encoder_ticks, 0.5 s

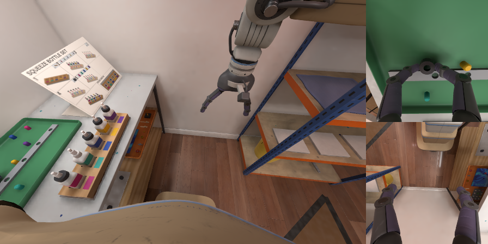R joints 121 5 -103 84 -84 31 77, 398 -99 1070, 0 0 -100, 0 100 0, 126, tips 0 -74 146, 0 74 147. L joints 106 62 114 59 60 24 -32, 114 749 867, 0 0 -100, 100 7 0, 28, tips 0 23 146, 0 -22 146. Torso joints 516. Base. Camera 94 12 1378, 61 6 -79, 11 -99 0
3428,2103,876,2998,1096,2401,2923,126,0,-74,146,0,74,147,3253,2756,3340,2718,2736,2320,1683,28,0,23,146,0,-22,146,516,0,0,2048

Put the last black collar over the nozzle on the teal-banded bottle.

3428,2104,877,3000,1096,2400,2924,126,0,-74,146,0,74,147,3385,2517,3199,3100,2731,2253,1960,13,0,10,141,0,-2,139,516,0,0,2048
